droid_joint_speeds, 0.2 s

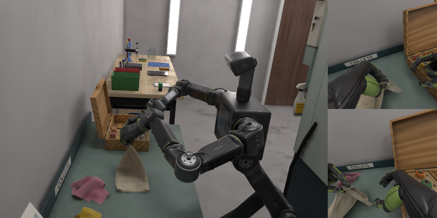R joints 89 56 -99 114 -139 33 -65, 539 -101 122, 16 74 -66, 98 -21 0, 41, tips 15 20 124, 23 76 125, 7 76 125, -10 40 65, -21 39 59. L joints 76 32 -67 105 -128 74 -100, 544 24 149, 3 -42 -91, -100 -5 -1, 0, tips 13 -37 124, 23 -50 125, 5 -51 125, -10 -42 56, -22 -42 51. Torso joints 397. Base. Camera 484 1286 792, -7 -93 -35, -100 5 7

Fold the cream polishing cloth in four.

[-0.32, -0.23, 0.14, 0.04, -0.50, 0.20, 0.38, 0.56, -0.004, -0.056, 0.009, 0.000, 0.026, 0.004, 0.000, 0.025, 0.008, 0.000, 0.000, 0.013, 0.000, 0.000, 0.013, -0.01, 0.00, 0.00, 0.00, -0.01, -0.01, 0.00, 1.00, 0.000, 0.000, 0.000, 0.000, 0.000, 0.000, 0.000, 0.000, 0.000, 0.000, 0.000, 0.000, 0.000, 0.000, 0.000, 0.001, 0.000, 0.000, 0.00]
